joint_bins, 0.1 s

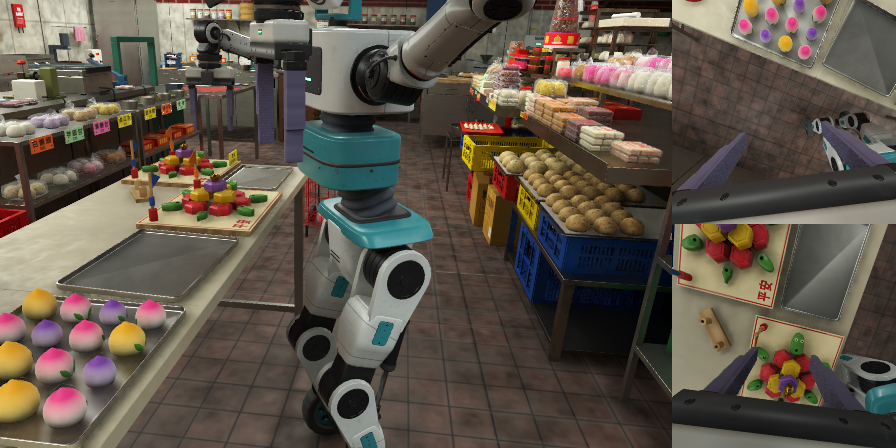R joints 100 100 -83 127 -81 104 142, 282 -430 218, 0 0 -100, -91 41 0, 90. L joints 9 117 8 113 122 -94 25, 326 407 323, 0 0 -100, 0 -100 0, 128. Torso joints 378. Base. Camera 535 1126 467, -36 -87 -34, -93 38 2

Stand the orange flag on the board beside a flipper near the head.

done
